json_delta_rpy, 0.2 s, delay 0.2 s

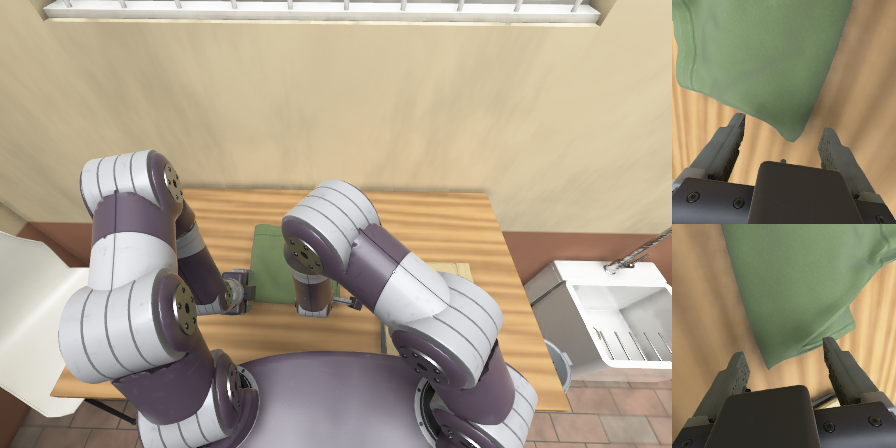R 342 45 877, 46 0 -89, 89 0 46, 80. L 345 245 877, 47 0 -88, -88 0 -47, 80. Base. Camera 15 2 1612, 60 1 -80, 1 -100 0

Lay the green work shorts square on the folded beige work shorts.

{"right": {"position": {"x": 1.3, "y": 0.0, "z": -7.8}}, "left": {"position": {"x": 0.5, "y": 0.2, "z": -8.0}}}
